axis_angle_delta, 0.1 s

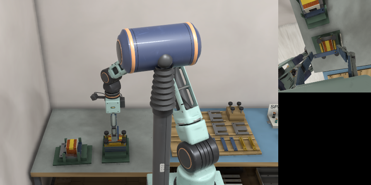R 431 285 130, -1 0 -100, 100 1 -1, 95. Base. Camera -963 244 1170, 85 -4 -52, -6 -100 -1

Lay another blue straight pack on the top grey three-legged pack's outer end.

position: -0.2 6.3 0.0; rotation: 0.89 -0.43 0.13 0.5; gripper: 8.6
base: 0.0 0.0 0.0
